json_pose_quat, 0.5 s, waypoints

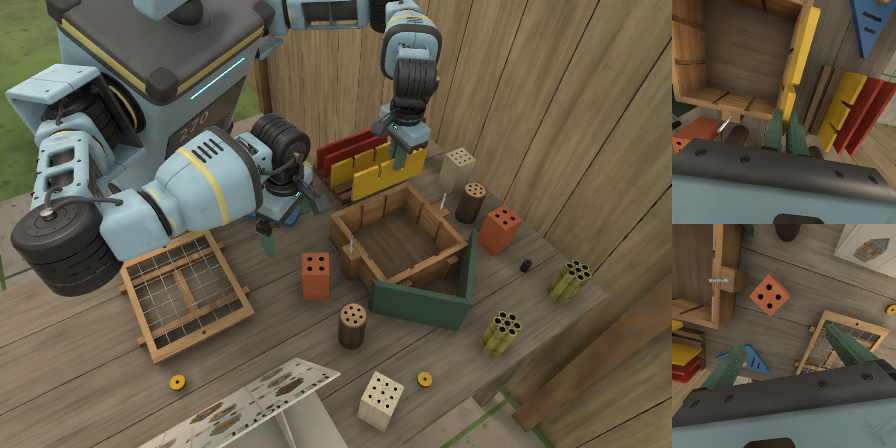R 434 -175 1004, 0 0 -100, 0 -100 0, 110. L 530 114 987, -3 -2 -100, -87 49 1, 7. Base. Camera 748 -591 1651, -29 56 -77, 88 48 2
{"right": {"position": [0.434, -0.175, 1.004], "rotation": [0.001, -1.000, 0.000, 0.002], "gripper": 0.110}, "left": {"position": [0.530, 0.114, 0.987], "rotation": [0.016, 0.503, -0.864, 0.002], "gripper": 0.007}, "base": [0.000, 0.000, 0.000]}

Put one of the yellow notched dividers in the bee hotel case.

{"right": {"position": [0.437, -0.183, 1.000], "rotation": [0.000, -1.000, 0.000, 0.000]}, "left": {"position": [0.626, 0.013, 0.976], "rotation": [0.024, 0.495, -0.868, 0.012], "gripper": 0.000}}
